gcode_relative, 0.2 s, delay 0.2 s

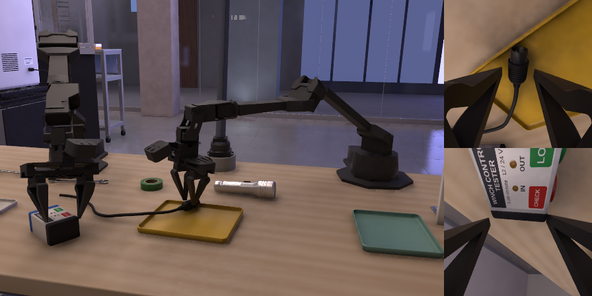R 540 -270 58, 36 15 -92, -75 63 -20, 66. L 368 -45 35, 6 -7 -100, 74 67 0, 37. Camera 1285 108 395, -97 -8 -25, -8 100 1

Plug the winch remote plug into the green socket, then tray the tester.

T1 G91 G1 X1.8 Y-1.0 Z-4.0 A2.6 B3.0 C0.0 S66.0
T2 G91 G1 X0.1 Y-0.2 Z-4.1 A0.0 B0.0 C0.0 S37.5
